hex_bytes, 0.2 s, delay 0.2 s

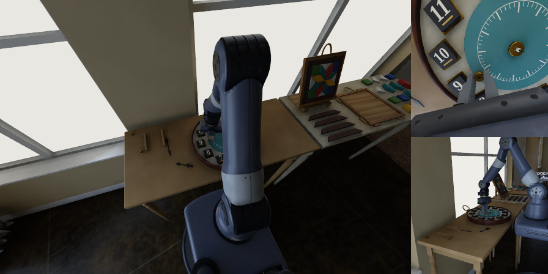R 29 666 476, -1 100 0, 100 1 -3, 19. Base. Camera 734, 0 81 58, 100 0 0

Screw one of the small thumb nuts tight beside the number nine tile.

7FA7FF856800800800FFF800800800
